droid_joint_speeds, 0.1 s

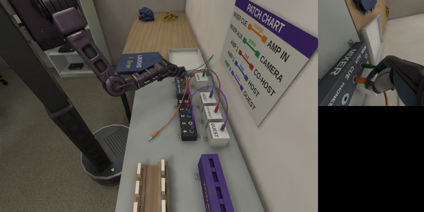R joints 5 22 4 86 28 -41 -60, 520 -330 85, 40 -48 -78, 78 63 1, 0, tips 10 29 105, 14 45 104, 6 37 55, -8 34 50, -18 33 45. Torso joints 814. Base. Camera -52 -793 630, 43 54 -72, 75 -66 -4

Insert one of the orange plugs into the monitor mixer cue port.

[-0.07, 0.00, 0.06, 0.29, -0.09, -0.20, 0.12, 0.99, 0.000, 0.000, 0.000, 0.000, 0.000, 0.000, 0.000, 0.000, 0.000, 0.000, 0.000, 0.000, 0.000, 0.000, 0.000, 0.000, 0.000, 0.000, 0.00]
